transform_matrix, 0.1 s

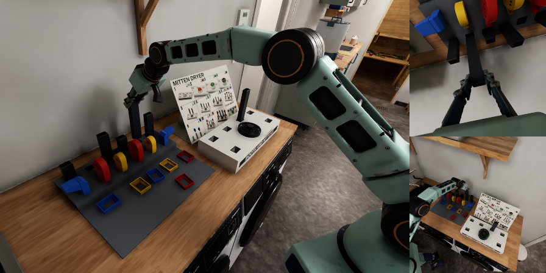R 709 468 229, 52 37 -77, -58 81 0, 33. Base. Camera -52 450 604, 76 -29 -58, -29 -95 9
matrix: -0.620 -0.584 0.524 0.709 -0.449 0.812 0.373 0.468 -0.643 -0.004 -0.766 0.229; gripper: 0.033
base: 0.000 0.000 0.000

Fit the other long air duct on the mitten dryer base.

matrix: -0.620 -0.584 0.524 0.704 -0.449 0.812 0.373 0.454 -0.643 -0.004 -0.766 0.270; gripper: 0.001
